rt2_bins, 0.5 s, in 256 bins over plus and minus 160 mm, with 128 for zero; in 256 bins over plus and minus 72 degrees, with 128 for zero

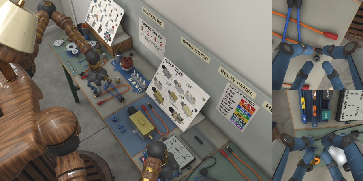R 427 -513 158, 19 -15 -97, 68 -70 24, 30, tips 0 -25 179, 25 0 179, 0 25 179, -25 0 179. L 449 199 111, 1 0 -100, -45 -89 0, 36, tips 0 28 179, 28 1 179, 0 -28 179, -28 0 178. Base. Camera 76 -760 1338, 35 51 -78, 81 -58 -1

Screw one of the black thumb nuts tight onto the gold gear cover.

0 128 128 128 128 128 128 216 128 128 128 128 128 128 128 128 128 128 128 128 116 182 85 129 128 98 208 128 128 128 128 128 128 128 128 128 128 128 128 128 128 128
